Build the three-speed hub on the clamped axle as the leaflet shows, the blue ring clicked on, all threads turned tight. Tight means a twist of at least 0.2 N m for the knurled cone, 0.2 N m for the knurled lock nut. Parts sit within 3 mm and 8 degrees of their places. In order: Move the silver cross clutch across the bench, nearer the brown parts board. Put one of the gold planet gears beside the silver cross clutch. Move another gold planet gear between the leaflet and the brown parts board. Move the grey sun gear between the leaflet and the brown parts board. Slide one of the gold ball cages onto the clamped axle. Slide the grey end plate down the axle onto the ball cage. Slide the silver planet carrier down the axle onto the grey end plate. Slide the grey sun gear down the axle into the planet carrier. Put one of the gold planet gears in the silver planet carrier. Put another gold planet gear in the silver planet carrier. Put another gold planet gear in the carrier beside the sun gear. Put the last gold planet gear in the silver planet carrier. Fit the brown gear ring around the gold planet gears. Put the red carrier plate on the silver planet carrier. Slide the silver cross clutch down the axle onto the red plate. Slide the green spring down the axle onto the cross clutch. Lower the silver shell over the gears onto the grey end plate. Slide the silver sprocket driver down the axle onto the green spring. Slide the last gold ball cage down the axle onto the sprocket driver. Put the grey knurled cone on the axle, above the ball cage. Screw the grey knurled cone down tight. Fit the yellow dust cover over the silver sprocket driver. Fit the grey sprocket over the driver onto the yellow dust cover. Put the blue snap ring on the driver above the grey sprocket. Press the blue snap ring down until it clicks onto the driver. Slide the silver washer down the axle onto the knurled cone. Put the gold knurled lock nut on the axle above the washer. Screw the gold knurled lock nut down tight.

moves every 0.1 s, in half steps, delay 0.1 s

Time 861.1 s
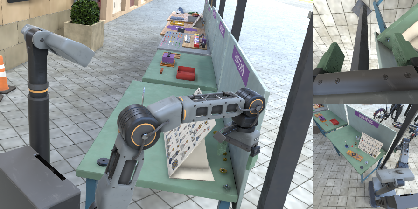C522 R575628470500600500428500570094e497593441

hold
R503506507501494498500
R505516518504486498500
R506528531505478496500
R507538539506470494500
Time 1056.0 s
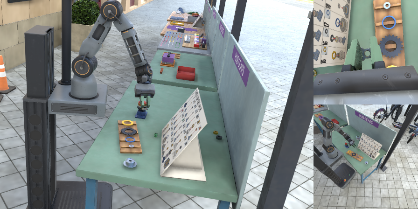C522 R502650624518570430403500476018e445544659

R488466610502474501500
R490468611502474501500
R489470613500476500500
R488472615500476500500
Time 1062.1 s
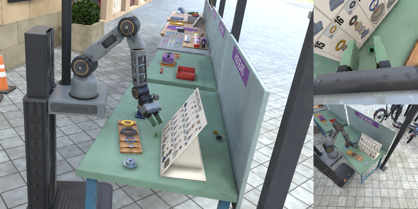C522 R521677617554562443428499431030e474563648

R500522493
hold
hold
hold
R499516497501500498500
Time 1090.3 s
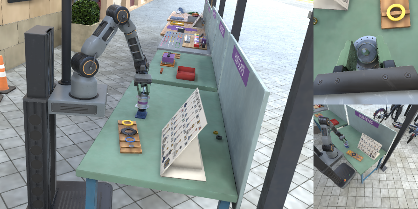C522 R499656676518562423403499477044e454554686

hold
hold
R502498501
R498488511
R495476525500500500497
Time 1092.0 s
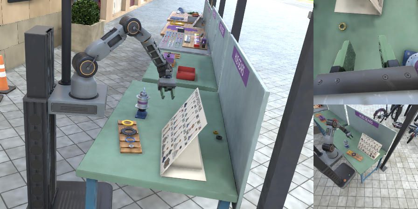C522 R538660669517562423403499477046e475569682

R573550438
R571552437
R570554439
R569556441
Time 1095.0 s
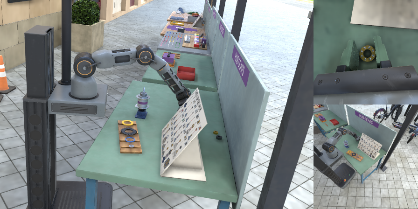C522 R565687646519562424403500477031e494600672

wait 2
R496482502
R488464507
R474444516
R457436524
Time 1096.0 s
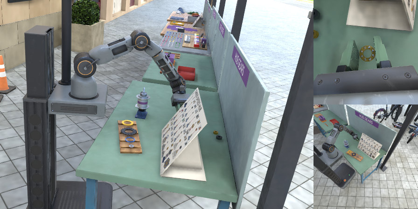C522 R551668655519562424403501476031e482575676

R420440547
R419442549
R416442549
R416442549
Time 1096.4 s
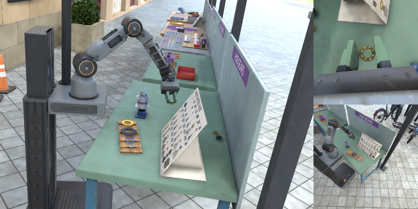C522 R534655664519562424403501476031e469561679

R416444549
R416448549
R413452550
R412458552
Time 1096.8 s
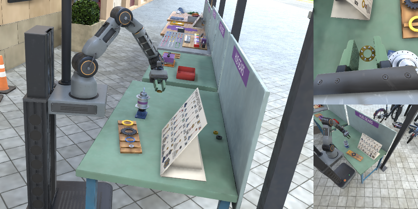C522 R516644674519562424403501476031e454552680

R417472548
R428488538
R449504521
R468514505
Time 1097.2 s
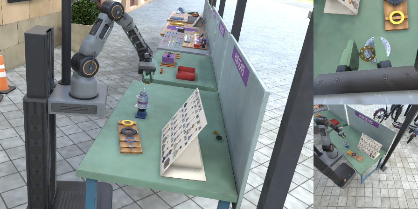C522 R500639683519562424403501476031e446548681

R486512500
R496506499
hold
hold
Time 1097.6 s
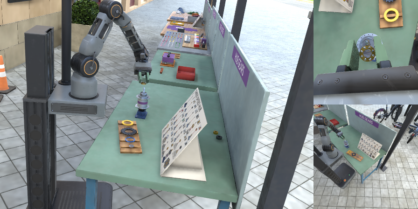C522 R497641683518562424403500477031e446548682

R505500482
R508504467
R507510464
R505514475
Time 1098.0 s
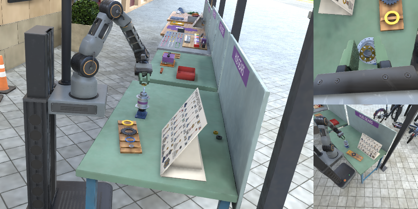C522 R499642678518562424403500477031e446548680

R503518488
R501522496
R498528499
R500534500
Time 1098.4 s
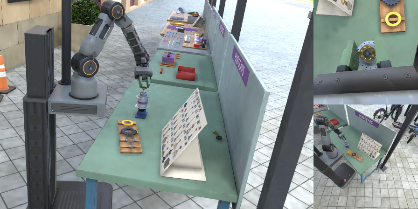C522 R499647676518562424403500477031e449549681

R500534500
R500528500
R500516500500500500500
hold
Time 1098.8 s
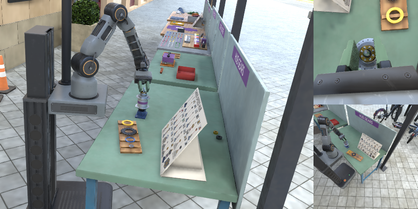C522 R499652676518562423403500477031e452552684

hold
R500500500500500500511
hold
hold
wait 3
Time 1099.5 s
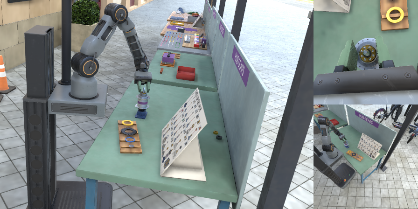C522 R499652676518562423403500477042e452552684

R499498502
R497486512
R496472527500500500504
R502460540500498500500
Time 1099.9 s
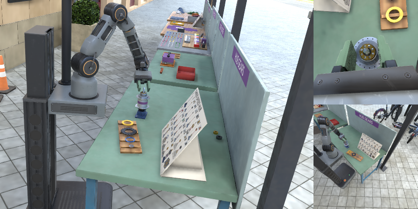C522 R498650679518562423403500477046e450551684

R517454543498496499500
R555464525498494499500
R591482501497490501500
R608500476497488501500
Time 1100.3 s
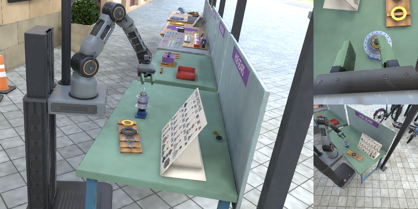C522 R509642684522561424404500472046e452552684

R608512462498486499500
R603520451497484498500
R601526447497482498500
R597530445497482498500
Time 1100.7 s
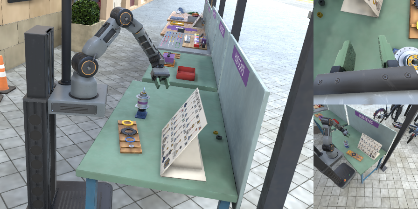C522 R530646676530559425407500463046e462557682

R595532441497482498500
R592534439497482498500
R590534438497482498500
R590534438497482498500
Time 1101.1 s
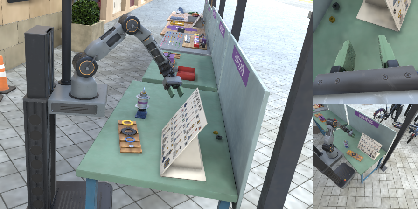C522 R550653664539557428412500452046e473565678

R590536438497482498500
R590538438497480498500
R589538437497480498500
R587538436499482497500
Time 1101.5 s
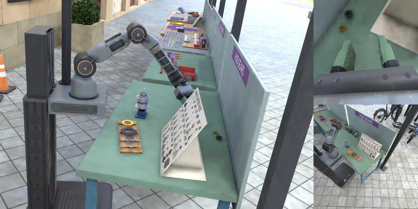C522 R569660651549555432419499441046e483575671

R587538436499482497500
R589540437498482496500
R586542437497484498500
R586544437498486499500
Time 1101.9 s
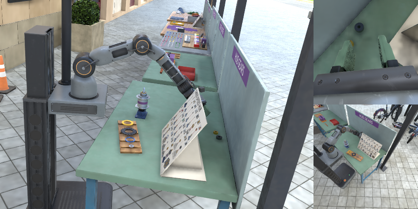C522 R587668638557553438427500432046e492589663

R582544440499486497500
R573544446499486497500
R561540457498490499500
R542534470498494499500
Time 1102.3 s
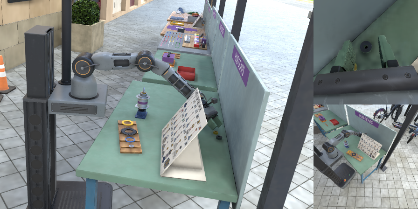C522 R602676627563552442432500426046e497609656

R523528484
R510516492
R504506498501498498500
hold
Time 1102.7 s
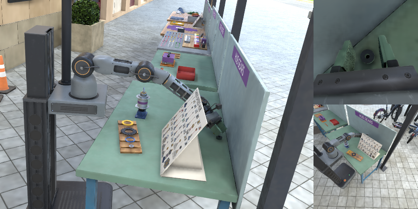C522 R606680625564551443433500425046e497618655

hold
R499514502
R498528506
R498534506499500502500
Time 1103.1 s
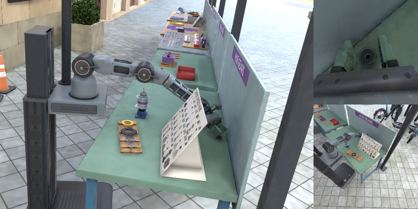C522 R605683626564551443434500425046e497620655

R499526504
hold
R500504500
hold
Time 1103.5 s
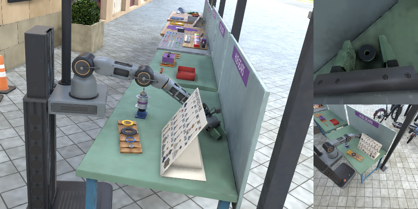C522 R605686626564551443434499425046e497624656

R500502500500500500460
R500500500500500500460
R500500500500500500460
hold
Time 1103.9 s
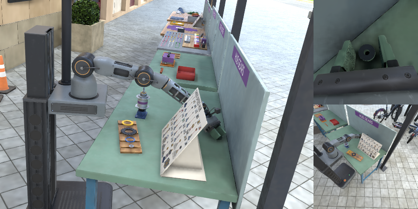C522 R605687626564551443434499425045e497624656

hold
R500500500500500500464
hold
hold
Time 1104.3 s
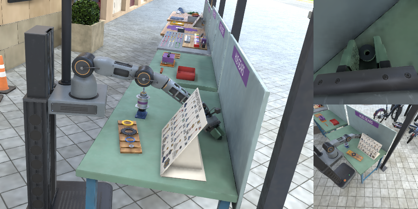C522 R605687626564551443434499425030e497624656

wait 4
R496486502
R488472507
R475458515
R458452522500502500500
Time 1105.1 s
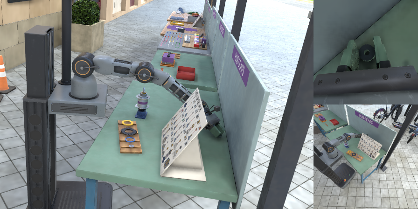C522 R603682628564551443434500425030e497614656

R442446533500504500500
R427446540500506500500
R416448545500506500500
R413450547500508500500
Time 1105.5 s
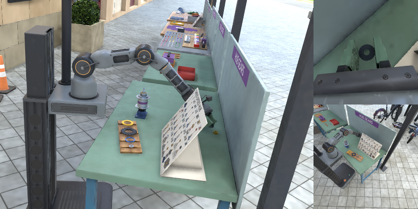C522 R589671635563551441432500427030e492591661

R413452547500508500500
R413456547500508500500
R411458549499508502500
R410460548499508502500
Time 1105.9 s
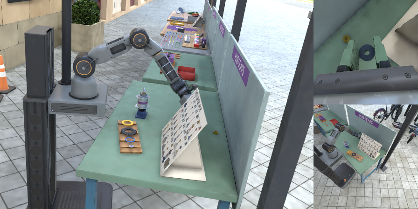C522 R570661645560551438428500430030e483574667

R410460548500508500500
R410462548502508501500
R409462549502508501500
R409464549499508502500
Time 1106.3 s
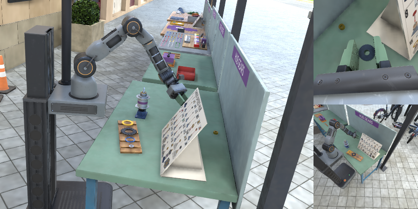C522 R551653655557552436425500434030e471561672

R409464549499508502500
R410464550500508500500
R409464549500508500500
R409466549500508500500
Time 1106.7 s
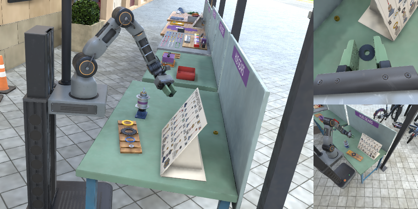C522 R534646664554551433422500437030e462555675

R409468549499508502500
R408472551499508502500
R406476553500508500500
R408482551500508500500
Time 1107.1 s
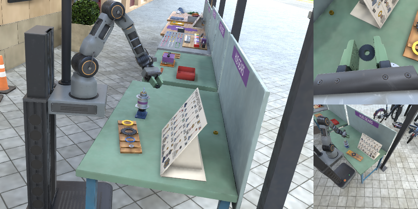C522 R513639675550551430419500442030e446547678

R415492544
R427502537501504503500
R448510523501504503500
R469514510
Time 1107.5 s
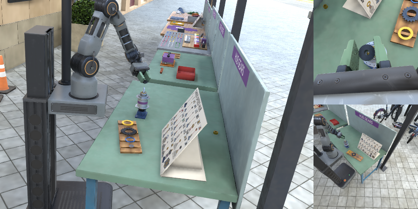C522 R497639682548551429417500444030e439545680

R486512503500502500500
hold
hold
hold
R512502486
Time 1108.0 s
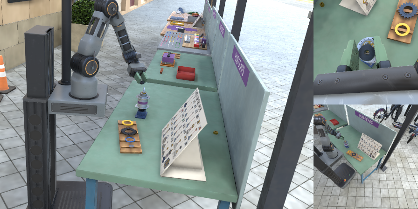C522 R496641683547551428417500445030e440546681

R521504473
R520508470
R515512478
R508516488
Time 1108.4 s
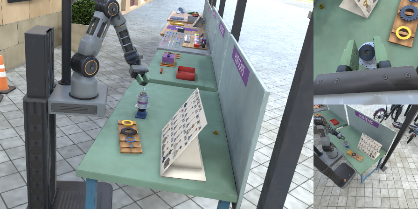C522 R499642678547551428417500445030e442546680

R505520496
R501526498
R502532501
R502530501
